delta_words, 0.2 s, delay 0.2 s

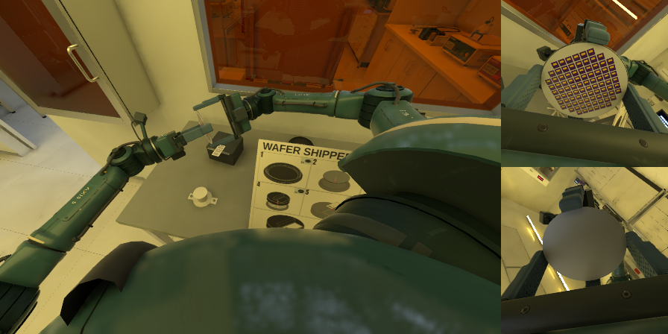R -124 301 394, -85 7 -53, 33 84 -43, 100. L -131 301 390, 85 -9 53, 40 -54 -74, 99. Base. Head -34 51. Camera 1409, 0 77 64, 100 0 0

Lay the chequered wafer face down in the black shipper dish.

R up 1 tipaway 0 close 4 L right 1 down 1 tipaway 0 open 11 B500500500
